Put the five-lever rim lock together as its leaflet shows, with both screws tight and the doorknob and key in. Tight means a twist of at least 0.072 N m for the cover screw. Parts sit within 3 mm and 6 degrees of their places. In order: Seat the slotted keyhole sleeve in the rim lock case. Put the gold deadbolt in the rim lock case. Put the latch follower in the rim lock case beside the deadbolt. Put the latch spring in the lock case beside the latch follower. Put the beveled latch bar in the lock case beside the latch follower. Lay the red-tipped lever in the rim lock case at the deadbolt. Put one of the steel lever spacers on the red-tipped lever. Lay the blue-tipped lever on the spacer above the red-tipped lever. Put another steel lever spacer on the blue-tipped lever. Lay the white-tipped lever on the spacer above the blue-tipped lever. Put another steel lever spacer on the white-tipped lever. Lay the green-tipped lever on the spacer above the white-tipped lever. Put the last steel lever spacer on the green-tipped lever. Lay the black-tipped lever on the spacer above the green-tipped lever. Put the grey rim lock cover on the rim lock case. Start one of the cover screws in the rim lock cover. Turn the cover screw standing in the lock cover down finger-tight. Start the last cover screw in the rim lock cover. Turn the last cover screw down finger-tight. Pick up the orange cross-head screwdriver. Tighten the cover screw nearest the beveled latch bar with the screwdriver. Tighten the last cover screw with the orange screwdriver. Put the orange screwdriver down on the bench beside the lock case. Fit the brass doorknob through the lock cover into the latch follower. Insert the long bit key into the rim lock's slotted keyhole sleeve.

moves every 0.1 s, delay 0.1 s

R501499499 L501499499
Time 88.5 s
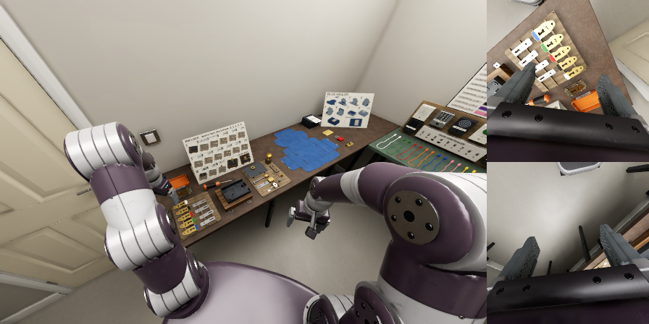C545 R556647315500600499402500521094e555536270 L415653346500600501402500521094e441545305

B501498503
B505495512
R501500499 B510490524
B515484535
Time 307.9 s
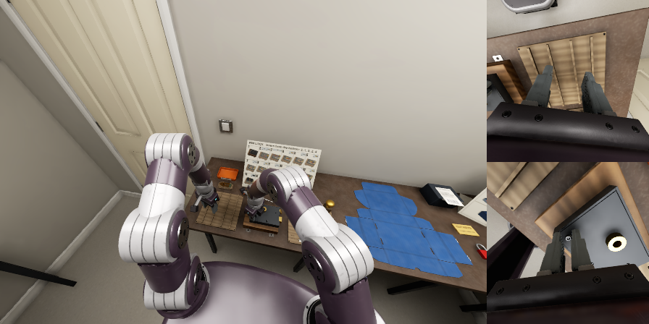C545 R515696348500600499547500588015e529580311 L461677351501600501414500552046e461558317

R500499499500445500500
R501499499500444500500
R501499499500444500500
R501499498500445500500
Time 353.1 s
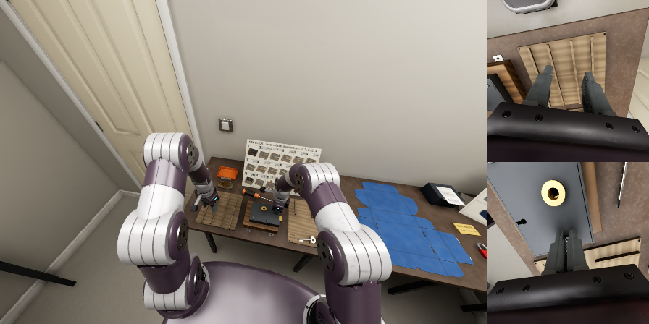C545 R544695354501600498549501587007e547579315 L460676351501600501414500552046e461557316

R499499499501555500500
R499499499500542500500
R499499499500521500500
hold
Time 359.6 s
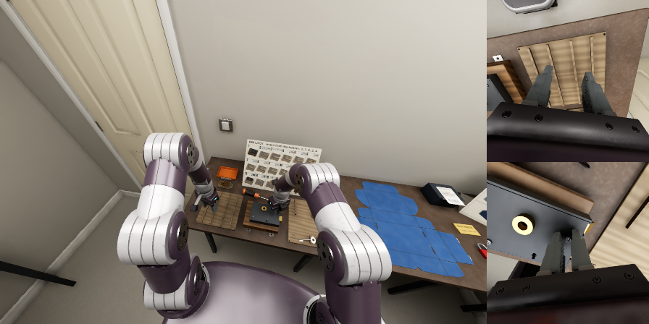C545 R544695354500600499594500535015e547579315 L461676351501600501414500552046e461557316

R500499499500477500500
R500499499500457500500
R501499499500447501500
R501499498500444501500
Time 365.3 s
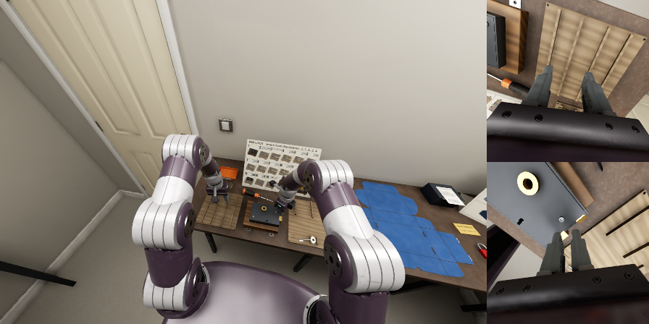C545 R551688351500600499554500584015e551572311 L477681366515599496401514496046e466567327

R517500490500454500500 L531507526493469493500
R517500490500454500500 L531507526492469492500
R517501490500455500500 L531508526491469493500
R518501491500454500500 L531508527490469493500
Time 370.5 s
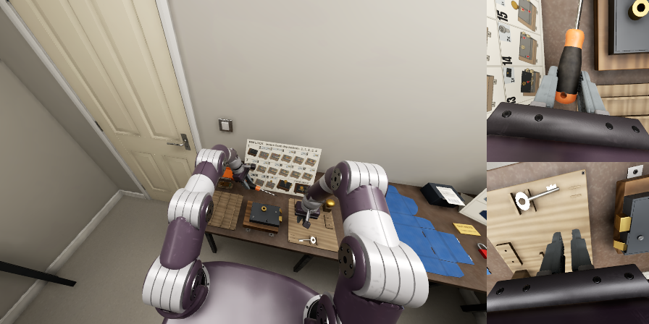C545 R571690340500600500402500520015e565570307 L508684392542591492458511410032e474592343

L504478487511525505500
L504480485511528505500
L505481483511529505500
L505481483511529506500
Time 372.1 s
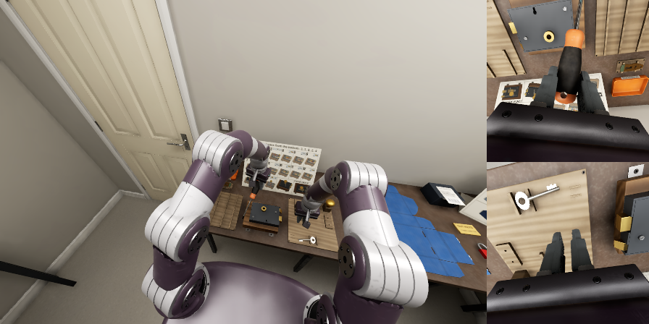C545 R571690340500600500402500520015e564570307 L517654368506599512413500550032e487556314

L508486500526502484500
L508486502526502484500
R500499500 L509486502526501484500
L509485501526501483500
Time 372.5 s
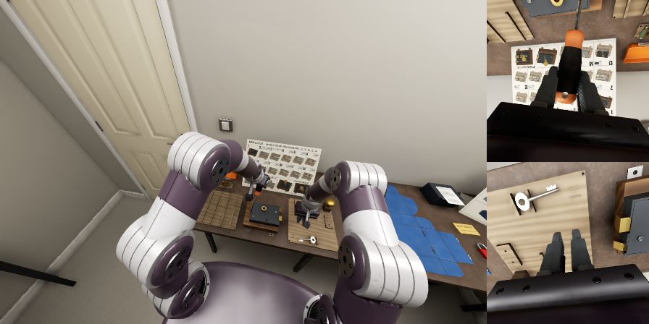C545 R571690341500600500402500520015e565570308 L522647370531580551415499552032e481549301

L509484500526501483500
L511484497524502484500
L514486493521501486500
L526492481511500492500
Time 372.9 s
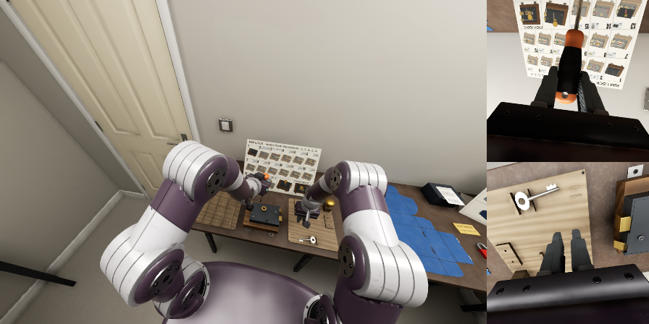C545 R571690341500600500402500520015e565570308 L527641369547548574416500554032e482552298

L537499472502499498500
L537506471498499500500
L529511477498500501500
L517514486
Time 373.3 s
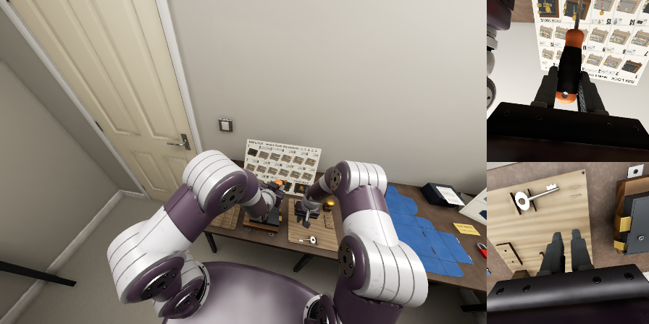C545 R571690341500600500402500520015e564570308 L541643358546547575415500552032e491554294

L507515494
L500509498
hold
L499499498
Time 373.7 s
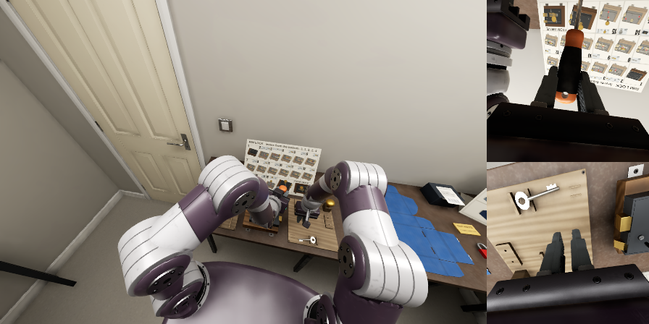C545 R571690341500600500402500520015e564570308 L543647357546548575415500553032e494557295

hold
R499499500500498500500
R498499509500490500500
R496499520500480500500
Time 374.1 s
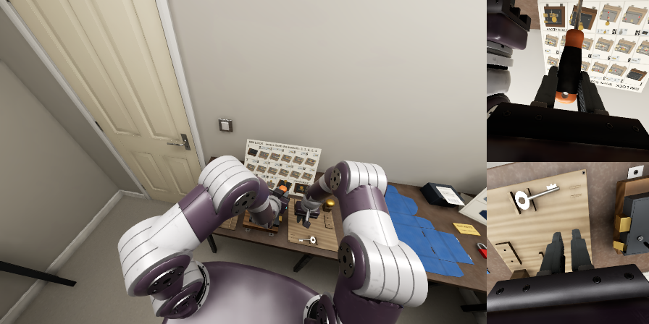C545 R571690342500600500401500514015e564571309 L544647357546548575415500553032e494557295

R495499531500469500500
R494499536500463500500
R493499539500460500500
R493499539500460499500 L499499499
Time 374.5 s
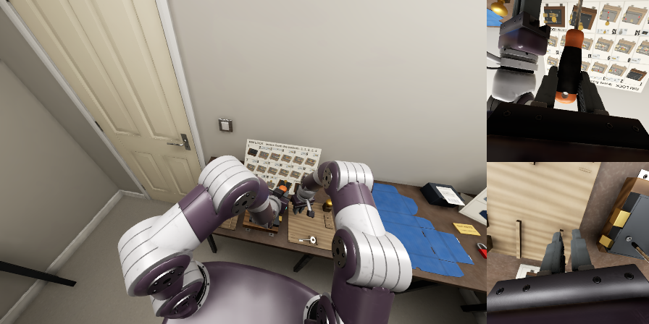C545 R569690357500600499407499463015e562577315 L544647357546548575415500552032e494557295

R494499539501460500500
R494499538501461500500
R495499530501469500500
R496499520501479500500
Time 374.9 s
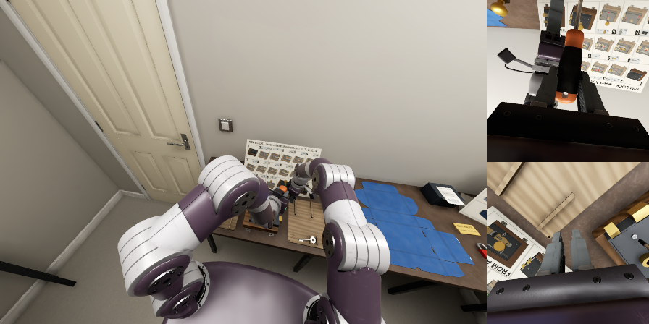C545 R566691373500600498440499420015e560587321 L544648357546548575415500552032e494557294

R498499510501490500500
R499499502501497500500
hold
hold
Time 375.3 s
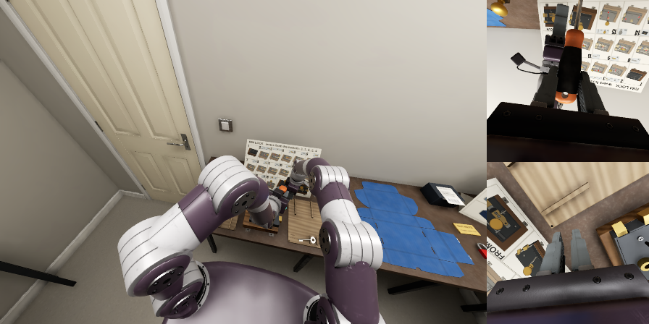C545 R566691375500600499448499415015e560588322 L544647357546548575415500553032e494557295

L499502499
L498504500500499499500
L498505499
L498506499
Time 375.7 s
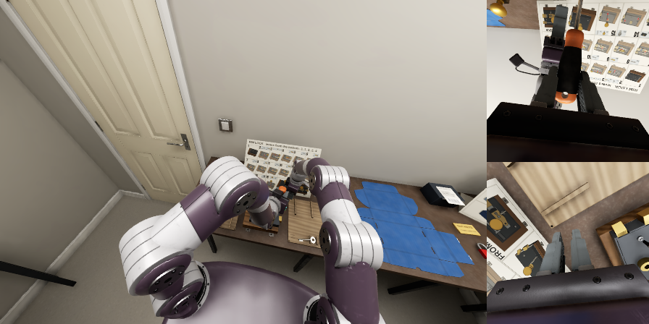C545 R566691375500600499448499415015e560588322 L543649357546547575414501552032e495558295

L498507498
L498506499500501500500
L500503499500508500500
L500503499499515500500
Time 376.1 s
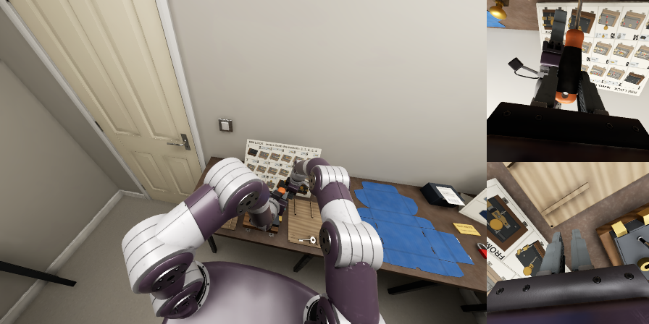C545 R566691376500600499448499415015e560588322 L543651357550547573417501556032e495560297

L500503499499518501500
R500499500 L500503499500518501500
L500503498500518501500
L500503498501519502500
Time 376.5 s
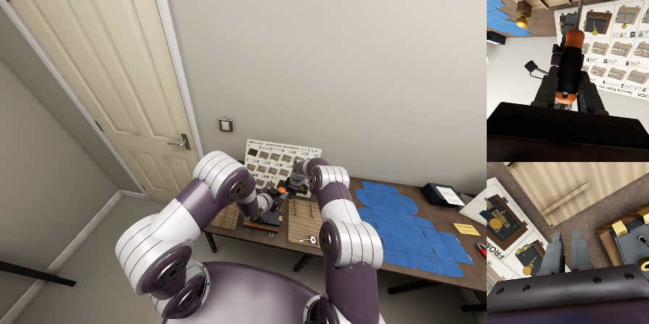C545 R566691376500600499448499415015e561588322 L544651357568547557435502576032e489560303

L499502498501519502500
L499502498501519501500
L499502498501519501500
L499502498501520501500
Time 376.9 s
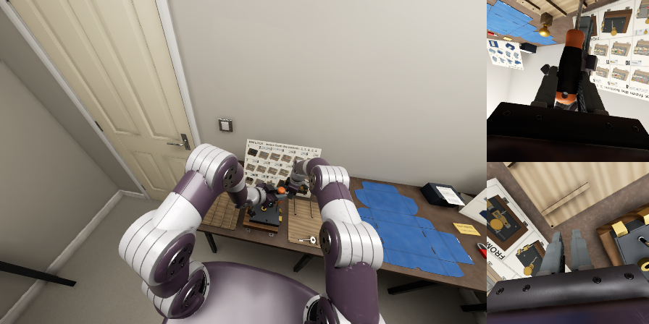C545 R566691375500600499448499415015e560588322 L544651356580547536458502591032e484561310

L500502499502520501500
L500502499502519501500
L500502499502519501500
L500502499502520500500
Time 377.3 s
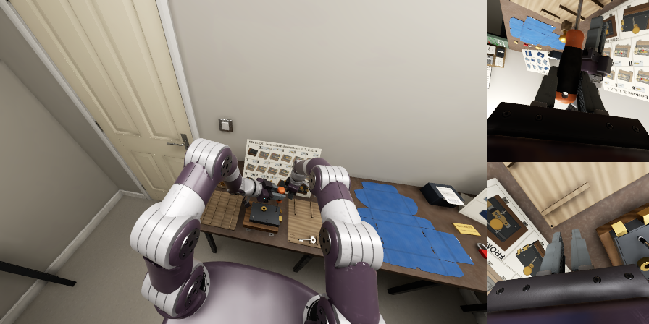C545 R566691375500600499448499415015e560588322 L544651356587548512485502599032e481563318

L500502499502520500500
L500502499502519500500
L500502498503518499500
L500502498503516499500
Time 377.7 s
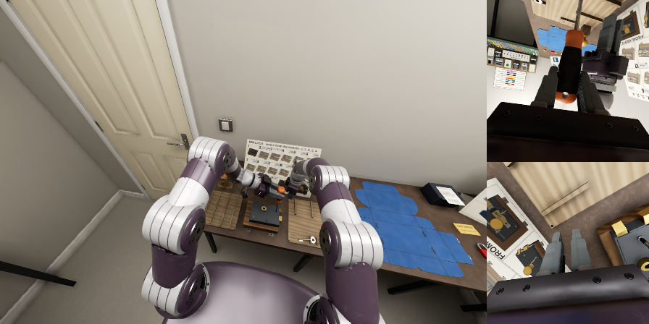C545 R566691375500600499448499415015e560588322 L544651356587548488512502599032e480567325

L500502499502510499500
hold
hold
hold
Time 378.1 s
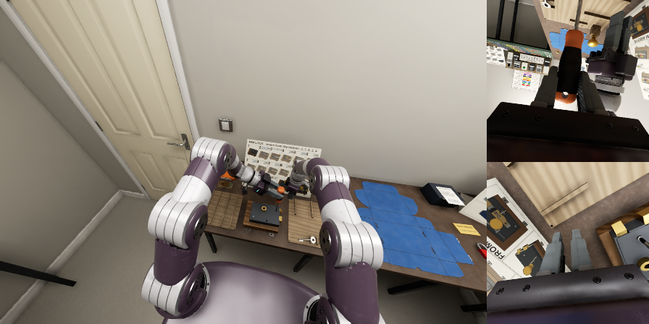C545 R566690376500600499448499415015e561588322 L544651356586547482520501598032e481569327

L501502499502505500500
L501502499502509500500
L501502499502511500500
L501502499502510500500
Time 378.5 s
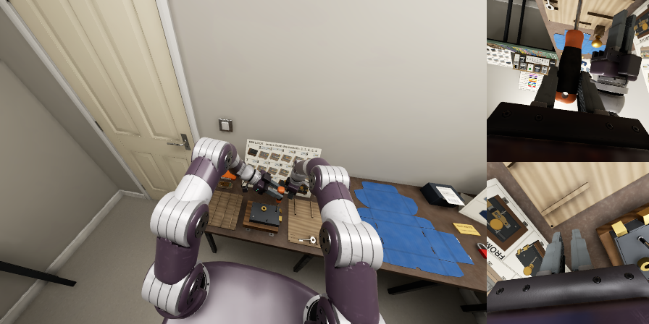C545 R566691376500600499448499415015e560588322 L543651356584548474529501596032e481571329

L500502499502507499500
L500502499
hold
hold
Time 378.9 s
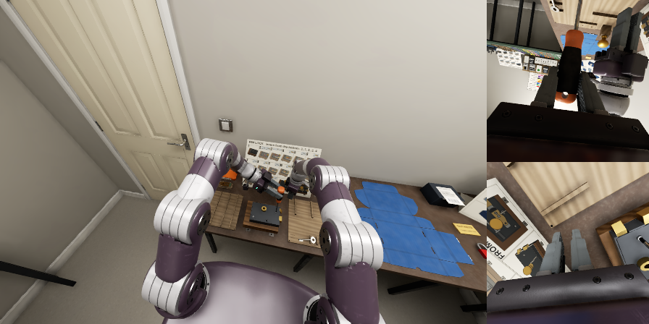C545 R566690376500600499448499415015e561588322 L544651356583548470533501594032e482572330

hold
hold
L501499499502494500500
L501494499502487500500
L499483499501486500500
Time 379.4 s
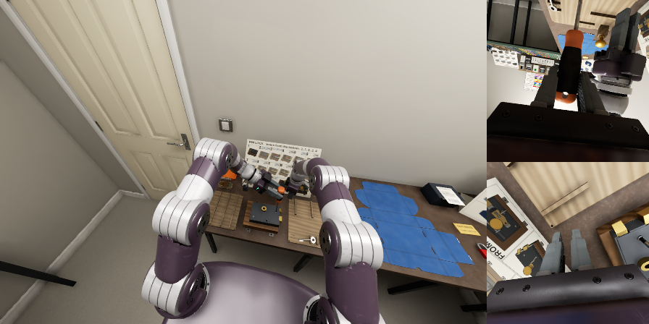C545 R566691375500600499448499415015e561588322 L544651355585548479524500597032e481569327

L496473499501488500500
L493479497500483501500
L491489498500477503500
L487496497500474503500
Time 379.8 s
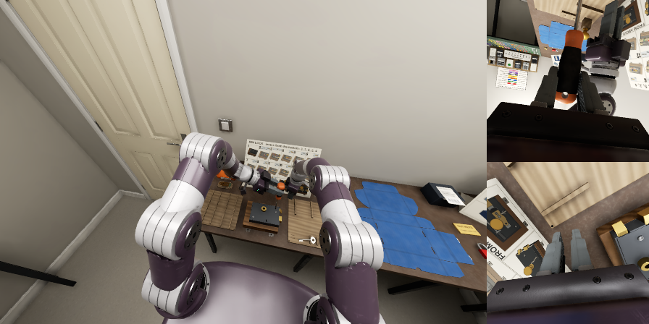C545 R566691375500600499448499415015e560588322 L541643355587550502498500600032e478558316

L485499496500473502500
L484500496499473501500
L484499496500473500500
L483499496501472499500
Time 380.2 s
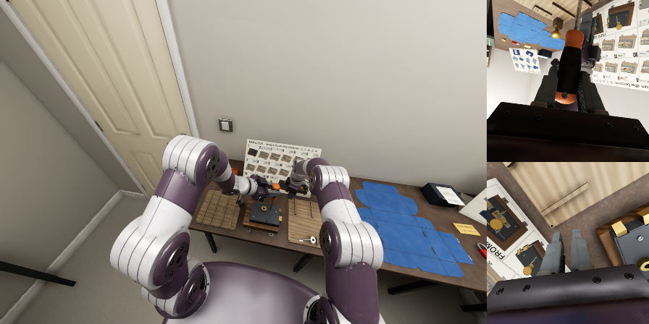C545 R566691375500600499448499415015e560588322 L534643354578551536458500591032e476552303

R498499499 L483499496501473498500
R490499497e499502500 L482500496500473498500e506496481
R481499495e489497499 L481500496500473499500
R473499494 L480500496500472500500
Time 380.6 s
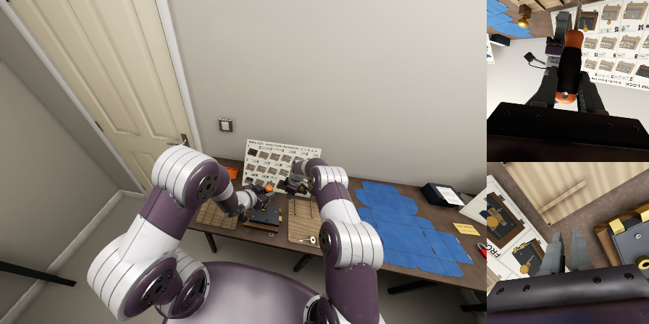C545 R563691375500600499448499415015e559589322 L527643353562549562429501570032e477551296

R469499493 L479500495499472501500
R468499492 L479499495500472500500
R468499492 L480500495501473499500
R468499492 L482503496502476500500
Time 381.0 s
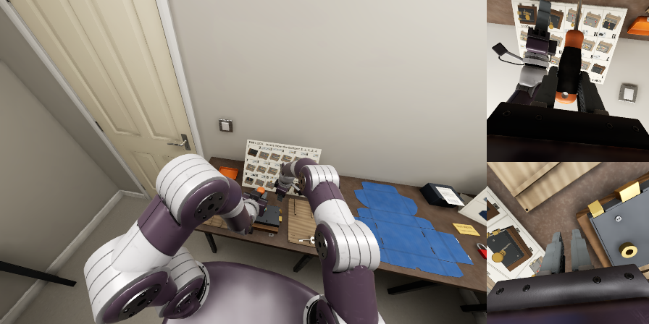C545 R549691372500600499448500415015e550586321 L517644351528550582405501531032e483551288

R469500493 L486506497502480500500
R474499494 L492510498502488499500
R480499495 L498512499
R489499496 L500507499
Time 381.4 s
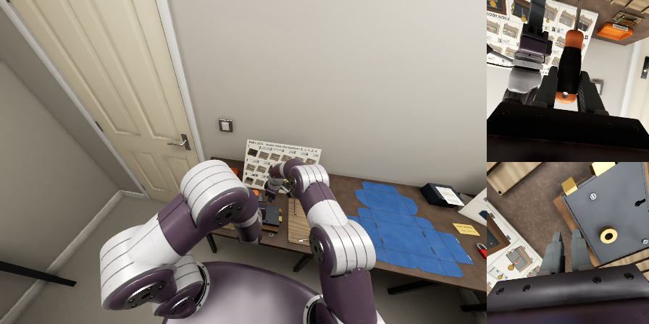C545 R537691370500600499448500415015e544585319 L512649350512548587401501512032e491555288

Le510501506
Le509499505
R500499499 L501499499
hold
